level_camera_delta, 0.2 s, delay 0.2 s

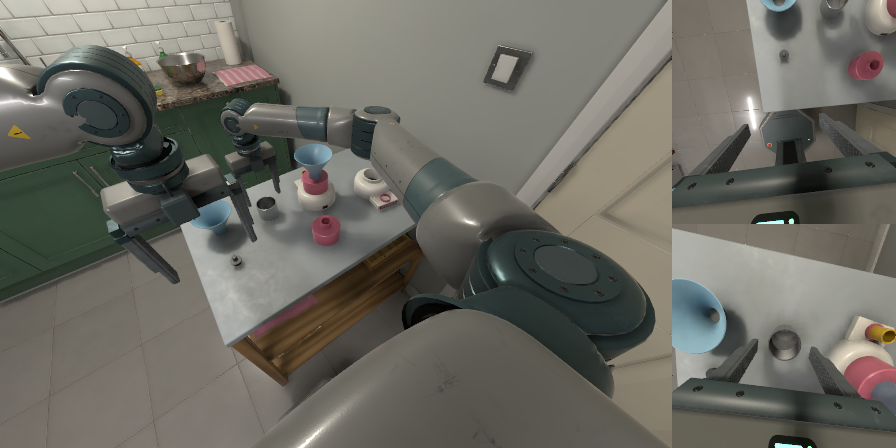R -241 527 583, 0 100 0, 79 0 62, 95. L -215 348 233, 0 100 0, 79 0 62, 128. Base. Camera 617, 0 76 66, 100 0 0

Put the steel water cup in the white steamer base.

R501512500500500500500 L500500500 B500500500
